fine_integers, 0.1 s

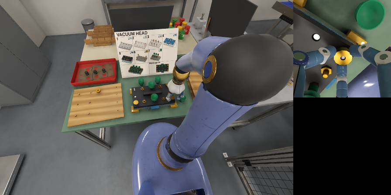R 351 -70 64, 0 0 -100, -100 -7 0, 25, tips 0 -19 146, 18 11 147, -18 10 147. Base. Head -9 57. Camera 9 141 636, 53 -8 -84, -15 -99 0
35076,-6952,6364,22919,-21453,-13,2492,0,-1934,14601,1824,1057,14660,-1837,1012,14702,0,0,0,-1496,10013

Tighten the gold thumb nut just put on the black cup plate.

35060,-7031,6326,24397,-19833,103,2713,0,-2134,14601,1870,1104,14647,-1852,1088,14683,1,-13,1,-1491,9990
